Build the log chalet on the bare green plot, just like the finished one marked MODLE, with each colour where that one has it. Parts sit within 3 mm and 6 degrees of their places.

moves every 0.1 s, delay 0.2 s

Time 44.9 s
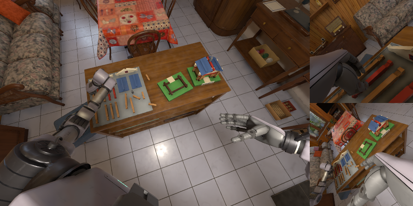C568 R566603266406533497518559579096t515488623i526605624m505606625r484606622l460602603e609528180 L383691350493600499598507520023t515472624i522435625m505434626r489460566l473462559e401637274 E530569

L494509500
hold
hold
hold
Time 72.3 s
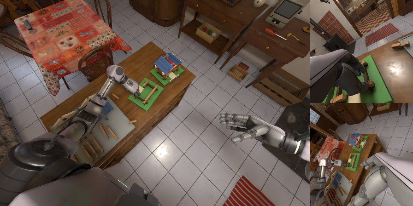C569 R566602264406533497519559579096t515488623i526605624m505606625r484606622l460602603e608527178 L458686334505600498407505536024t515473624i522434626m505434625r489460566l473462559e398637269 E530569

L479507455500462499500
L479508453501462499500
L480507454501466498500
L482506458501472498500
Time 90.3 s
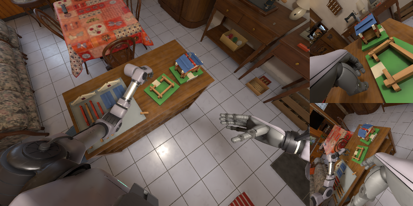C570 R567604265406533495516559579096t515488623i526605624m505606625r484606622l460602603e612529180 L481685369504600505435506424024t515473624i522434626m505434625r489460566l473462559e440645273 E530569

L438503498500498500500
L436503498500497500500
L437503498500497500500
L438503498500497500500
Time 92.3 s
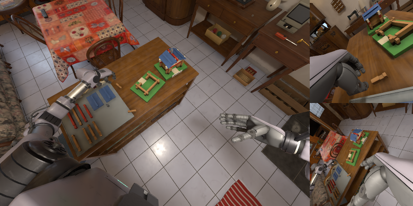C569 R573603263406533498519559579096t515488623i526605624m505606625r484606622l460602603e612528180 L422686369504600506439507421024t515473624i522434626m505434625r489460566l473462559e381621271 E530569

B504471473
B502487488
hold
hold
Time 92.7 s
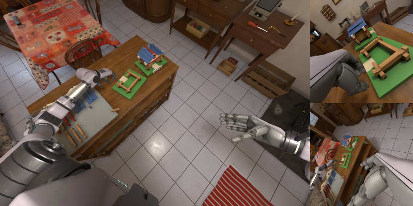C569 R566605264406533498519559579096t515488623i526605624m505606625r484606622l460602603e607530178 L416688369504600506439507421024t515473624i522434626m505434625r489460566l473462559e377624271 E530569

hold
hold
hold
L492502500
L483504500
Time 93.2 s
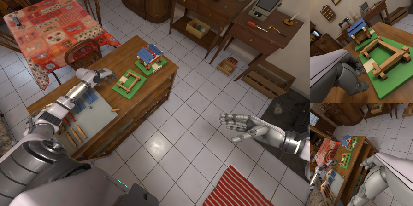C569 R565605264406533497519559579096t515488623i526605624m505606625r484606622l460602603e607530178 L414688369504600506440507421024t515473624i522434626m505434625r489460566l473462559e377623271 E530569

L471507499500499500500
L462510499
L453512499500498500500
L448513499500497500500
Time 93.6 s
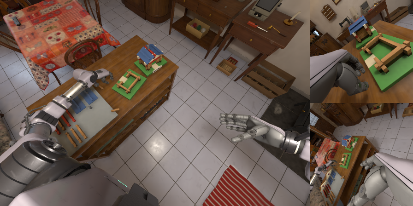C569 R565605264406533497519559579096t515488623i526605624m505606625r484606622l460602603e607530178 L405691369504600506440507420024t515473624i522434626m505434625r489460566l473462559e373619272 E530569

L451512498
L458511499500499500500
L473511500
L488510500
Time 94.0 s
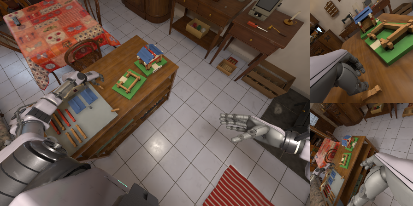C569 R565605264406533497519559579096t515488623i526605624m505606625r484606622l460602603e607530178 L383696369504600506443507418024t515473624i522434626m505434625r489460566l473462559e372614275 E530569

L496507500
hold
L500500500
hold
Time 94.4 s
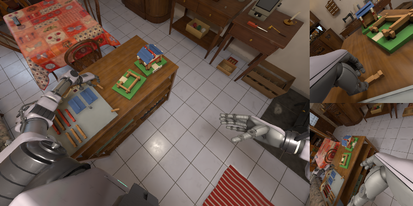C569 R565605264406533497519559579096t515488623i526605624m505606625r484606622l460602603e607530178 L378700369504600506443508418024t515473624i522434626m505434625r489460566l473462559e374616277 E530569

hold
L502504498
L505509496
L504514497500499500500
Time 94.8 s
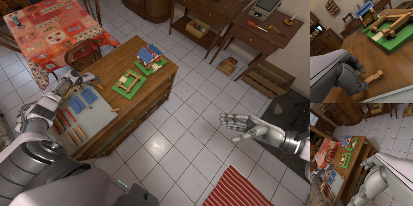C569 R565605264406533497519559579096t515488623i526605624m505606625r484606622l460602603e607530178 L378700369504600506443507418024t515473624i522434626m505434625r489460566l473462559e374616277 E530569

L502516499
L501513499
L501509499t500498500i500502500m500501500
Lt500495500i499506500m500504500
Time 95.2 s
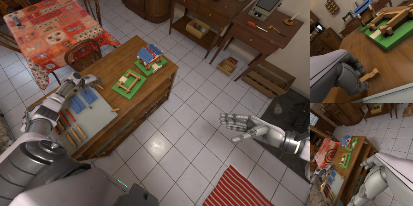C569 R565605264406533497519559579096t515488623i526605624m505606625r484606622l460602603e607530178 L379705368504600506444507418024t515473624i522434626m505434625r489460566l473462559e377620277 E530569

hold
Lt500496500i499506500m500504500
Lt500496500i499506500m500504500
Lt500496500i499506499m500504500
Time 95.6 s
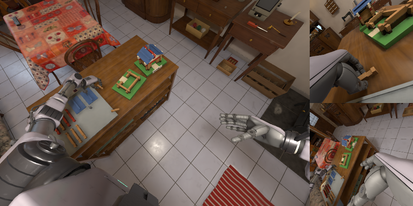C569 R565605264406533497519559579096t515488623i526605624m505606625r484606622l460602603e607530178 L380707367504600506443507418016t515469624i522439626m505437625r489460566l473462559e379621278 E530569

Lt500501500i500501499m500504500
Lt500498499i500503499m500500499
L500499500t501487496i499508498m500504498r500500499l500500499
L504492502t503476491i499513496m500508496r500500497l500500497
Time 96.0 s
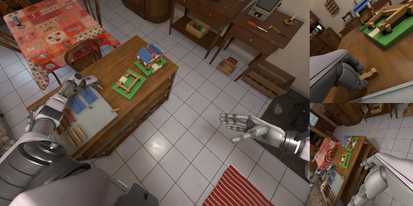C569 R565605264406533497519559579096t515488623i526605624m505606625r484606622l460602603e607530178 L380707367504600506443507418012t515469625i521442626m505441625r489460566l473462559e379621278 E530569

L510485504499498500500t504470488i499516494m500512495
L520484507499493500500i499516493r500500497l500500497
L528487509500488500500m500512494r500500497
L529490509500484500500i499517493r500500497l500500498
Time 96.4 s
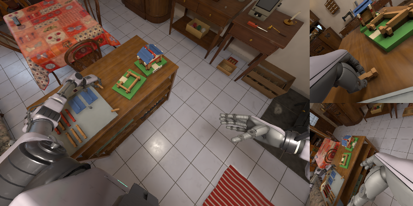C569 R565605264406533497519559579096t515488623i526605624m505606625r484606622l460602603e607530178 L382704368504600505445507417008t514466624i521443626m505442625r489460564l473462557e377620276 E530569

L526491509500481500500r500500497l500500498
L526491509501478500500
L527491509501475500500r500499497l500499498
L532490512501469500500
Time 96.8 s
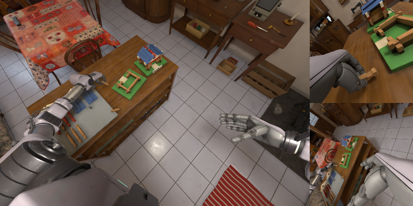C569 R565605264406533497519559579096t515488623i526605624m505606625r484606622l460602603e607529178 L395698372502600505468506405008t514466624i521443626m505442625r489460559l473462554e380627270 E530569

L537488514500463500500
L541486515500460501500r500499499l500499499
L541486516500459501500
L543487516500458501500
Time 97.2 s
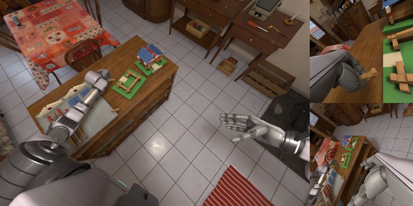C569 R565605264406533497519559579096t515488623i526605624m505606625r484606622l460602603e607529178 L407694377500600506510506401008t514466624i521443626m505442625r488459557l473462552e393637270 E530569

L544488516500460501500t505472488r500499499l500499499
L547489516500466501500
L548492517499473501500
L534501511499485501500
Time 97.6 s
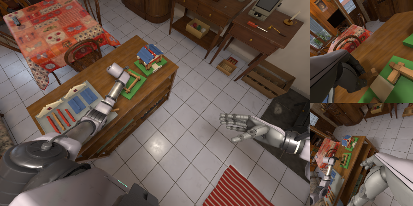C569 R565605264406533497518559579096t515488623i526605624m505606625r484606622l460602603e607529178 L425688383496600505566506425008t514466624i521443626m505442625r488458556l472460551e426642282 E530569

L517509505
L505510500
L502503501
hold
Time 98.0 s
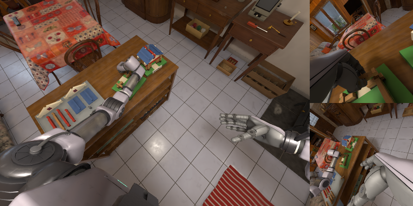C569 R565605264406533497519559579096t515488623i526605624m505606625r484606622l460602603e607530178 L440688388494600503583507444008t515466624i521443626m505442625r488457556l472460551e446633293 E530569

hold
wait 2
L499500500
L498500500
hold
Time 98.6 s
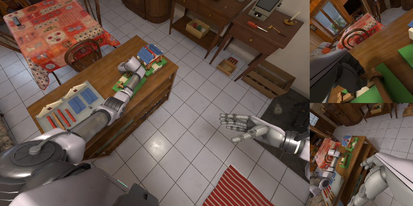C569 R565605264406533497519559579096t515488623i526605624m505606625r484606622l460602603e607530178 L441689388494600503582507444008t515466624i521443626m505442625r488457556l472460551e447632293 E530569

hold
hold
L500501501500498499500
L500502502501495499500
L500502502501495499500
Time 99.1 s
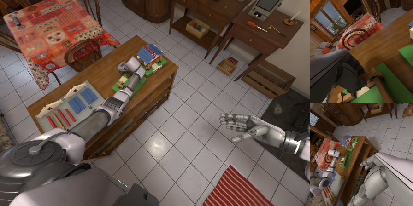C569 R565605264406533497519559579096t515488623i526605624m505606625r484606622l460602603e607530178 L440689388494600503583507444008t515466624i521443626m505442625r488457556l472460551e447632293 E530569

L500503500
L500503500
L500504500
L500505501
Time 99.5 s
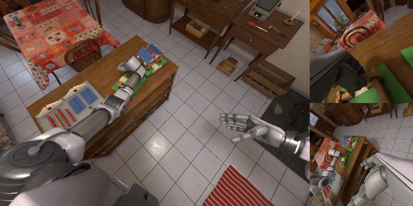C569 R565605264406533497519559579096t515488623i526605624m505606625r484606622l460602603e607530178 L440690389495600504586506449008t515466624i521443626m505442625r488457556l472460551e448631295 E530569

L500506500
L500505500
L500505500
L500503500
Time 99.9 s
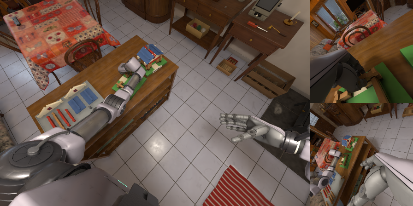C569 R565605264406533497519559579096t515488623i526605624m505606625r484606622l460602603e607530178 L440693389495600504585506448008t515466624i521443626m505442625r488457556l472460551e448630295 E530569

hold
hold
L500501500
Lt504479492i499513495m500508496
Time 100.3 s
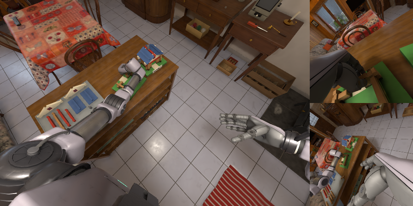C569 R565605264406533497519559579096t515488623i526605624m505606625r484606622l460602603e607530178 L440693389495600504586506448008t515466624i521443626m505442625r488457556l472460551e448630295 E530569

Lt501493498i500504499m500503499
Lt500501500i500499500m500499500
hold
Li500499500m500499500
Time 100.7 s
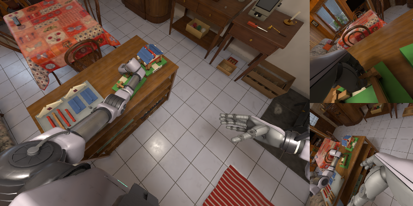C569 R565605264406533497519559579096t515488623i526605624m505606625r484606622l460602603e607530178 L440694389495600504585506448009t515466624i521443626m505442625r488457556l472460551e449630295 E530569

Lt500501500
Lt500503500i500497500m500497500
Lt500506500i501492499m500493500r500501503l500501502
L500499500t501504500i501493499m500494500r500501505l500501504
L500498500t501501500i500496499m500498500r500501505l500501504
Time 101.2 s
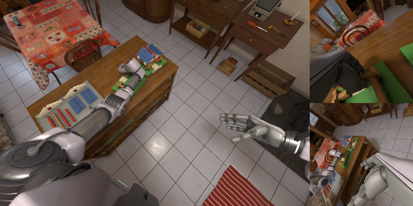C569 R565605264406533497519559579096t515488623i526605624m505606625r484606622l460602603e607530178 L440694389495600504585506448016t514470624i522439626m505438625r488457556l472460551e449630296 E530569

L500496500t500498500i500501500m500502500r500502508l500502507
L500488500t500495499i500502500m500501500r500502506l500501505
L497481498t501489497i500505499m500503499r500501501l500500501
L483477491500497500500t501500500i500499500m500499500r500500501l500500501
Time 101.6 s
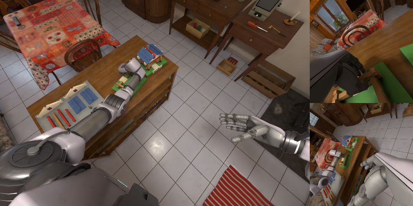C569 R565605264406533497519559579096t515488623i526605624m505606625r484606622l460602603e607530178 L440693389495600504585506448022t515472624i522434625m505435625r489459562l473462556e448630295 E530569

L468477483500493500500t500497499i500502499m500502499r500500499l500501500
L455485480500486501500t500493498i500504499m500505499r500499498l500500498
L447495480500480501500t501488496i500506498m500506498r500500497
L443501478500478502500t501492498i500504499r500500497l500500497
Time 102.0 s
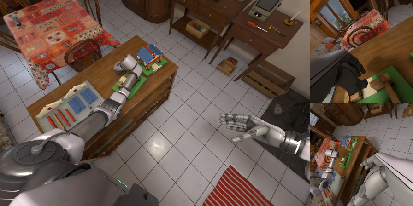C569 R565605264406533497519559579096t515488623i526605624m505606625r484606622l460602603e607530178 L431683384495600504589506455014t516466623i522437624m505437624r489460565l473463559e437636290 E530569

L442504477500477502500t499511503i500496502m500496502r500501503l500500503
L443505475500477502500r500500504
L445504474500479502500l500500503
L446504470499479502500
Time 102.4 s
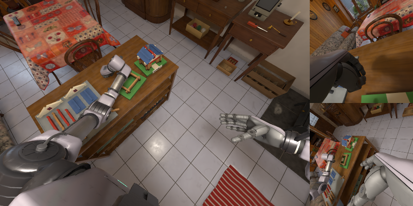C569 R565605264406533497519559579096t515488623i526605624m505606625r484606622l460602603e607530178 L405683374492600503599509488010t516463623i522439625m505439624r489460564l473462558e422637288 E530569

L446504468499479502500i500499500
L449504468499481501500
L450504465499482501500
L451504463499483502500
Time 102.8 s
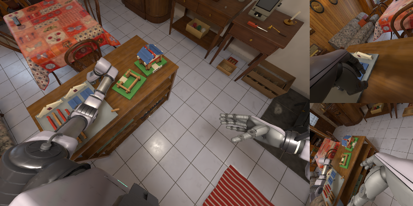C569 R565605264406533497519559579096t515488623i526605624m505606625r484606622l460602603e607530178 L381685361489599499597511519019t515470624i522436625m505437625r489460566l473462560e405635283 E530569

L453505461499484502500
L455504460498486501500
L456504457498486501500
L458504455499487501500
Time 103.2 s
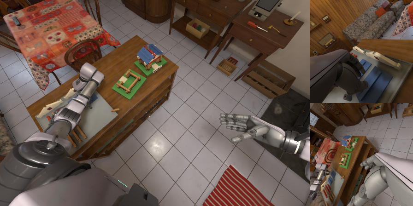C569 R565605264406533497519559579096t515488623i526605624m505606625r484606622l460602603e607530178 L362687346487599496590513541019t515470624i522436625m505437625r489460566l473462560e391631277 E530569

L460504454499489501500
L461504453498490501500
L464504452498490500500
L466505450498491500500
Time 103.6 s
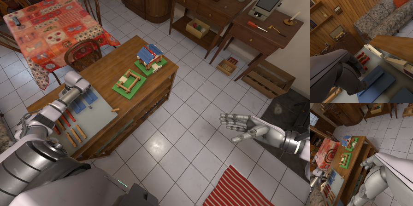C569 R565605264406533497519559579096t515488623i526605624m505606625r484606622l460602603e607530178 L343689326486599492580516557019t515470624i522436625m505437625r489460566l473462560e370618267 E530569

L466505449498492501500
L469507455499494500500
L470509461499496500500
L478512475
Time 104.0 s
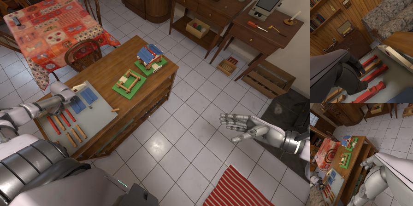C569 R565605264406533497519559579096t515488623i526605624m505606625r484606622l460602603e607530178 L326691302486598488571518568019t515470624i522436625m505437625r489460566l473462560e356592264 E530569

L489513488
L496509496
hold
hold
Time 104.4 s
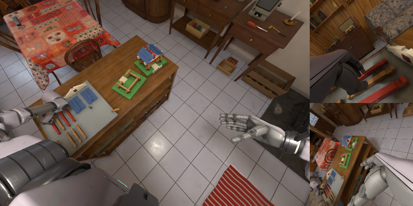C569 R565605264406533497519559579096t515488623i526605624m505606625r484606622l460602603e607530178 L318696293487598487569519570019t515470624i522436625m505437625r489460566l473462560e355595260 E530569

hold
hold
hold
L501500499
hold
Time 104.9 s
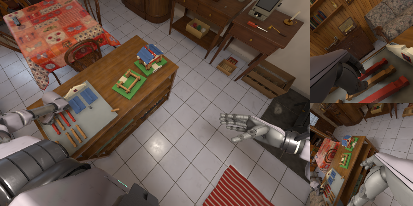C569 R565605264406533497519559579096t515488623i526605624m505606625r484606622l460602603e607530178 L318697293487598487569519569019t515470624i522436625m505437625r489460566l473462560e356597259 E530569

hold
hold
L499504501
L498510501
L500515500
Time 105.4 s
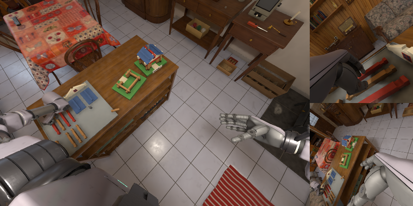C569 R565605264406533497519559579096t515488623i526605624m505606625r484606622l460602603e607530178 L318697293487598487569519569019t515470624i522436625m505437625r489460566l473462560e356597259 E530569

L500516500
L500513500
L500508499t500499500i500502500m500502500
L500504500500501501500t500496500i499505500m500505500
